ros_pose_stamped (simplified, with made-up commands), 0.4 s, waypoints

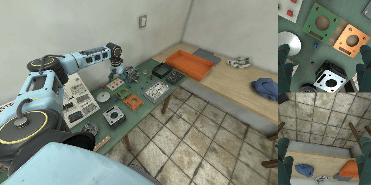R 420 -341 1137, 34 0 -94, 0 100 0, 112, tips 19 -66 131, 19 66 131, -19 66 131, -19 -66 131. L 510 440 971, 0 0 -100, 26 -96 0, 112, tips 19 66 131, 19 -66 131, -19 -66 131, -19 66 131. Base. Head 31 49. Camera 123 40 1461, 56 34 -75, 52 -85 0
right_pose: {position: {x: 0.4202, y: -0.3411, z: 1.1367}, orientation: {x: 0.001, y: 0.985, z: 0.002, w: 0.171}}
right_gripper: {position: 0.1117}
right_thumb: {thumb_x: 0.0186, thumb_y: -0.0660, thumb_z: 0.1311}
right_index: {index_x: 0.0186, index_y: 0.0660, index_z: 0.1311}
right_middle: {middle_x: -0.0186, middle_y: 0.0660, middle_z: 0.1311}
right_ring: {ring_x: -0.0186, ring_y: -0.0660, ring_z: 0.1311}
left_pose: {position: {x: 0.5100, y: 0.4403, z: 0.9712}, orientation: {x: -0.991, y: -0.134, z: 0.002, w: 0.000}}
left_gripper: {position: 0.1117}
left_thumb: {thumb_x: 0.0186, thumb_y: 0.0660, thumb_z: 0.1313}
left_index: {index_x: 0.0186, index_y: -0.0655, index_z: 0.1312}
left_middle: {middle_x: -0.0186, middle_y: -0.0659, middle_z: 0.1313}
left_ring: {ring_x: -0.0186, ring_y: 0.0661, ring_z: 0.1313}
base: {forward: 0.0000, left: 0.0000, turn_left: 0.000}
head: {pan: 0.548, tilt: 0.850}

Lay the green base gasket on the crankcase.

right_pose: {position: {x: 0.4194, y: -0.3403, z: 1.1373}, orientation: {x: 0.001, y: 0.985, z: 0.002, w: 0.172}}
right_thumb: {thumb_x: 0.0186, thumb_y: -0.0658, thumb_z: 0.1312}
right_index: {index_x: 0.0186, index_y: 0.0657, index_z: 0.1312}
right_middle: {middle_x: -0.0186, middle_y: 0.0657, middle_z: 0.1312}
right_ring: {ring_x: -0.0186, ring_y: -0.0657, ring_z: 0.1312}
left_pose: {position: {x: 0.5095, y: 0.4408, z: 0.9711}, orientation: {x: -0.991, y: -0.133, z: 0.001, w: 0.000}}
left_thumb: {thumb_x: 0.0186, thumb_y: 0.0660, thumb_z: 0.1315}
left_index: {index_x: 0.0186, index_y: -0.0660, index_z: 0.1313}
left_middle: {middle_x: -0.0186, middle_y: -0.0658, middle_z: 0.1313}
left_ring: {ring_x: -0.0186, ring_y: 0.0658, ring_z: 0.1315}
base: {forward: 0.0333, left: -0.0088, turn_left: 0.003}
